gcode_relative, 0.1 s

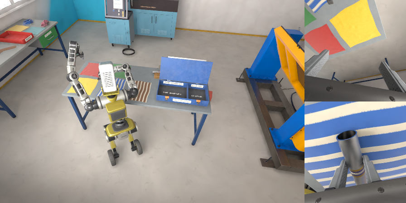R 398 -38 26, -15 -23 -96, 83 -55 0, 33. L 476 201 423, 33 9 -94, -26 97 0, 110. Base. Camera -1138 159 1386, 61 -31 -73, -43 -90 2

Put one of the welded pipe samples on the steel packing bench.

T1 G91 G1 X0.0 Y0.0 Z-0.4 A0.0 B0.0 C0.0 S45.1
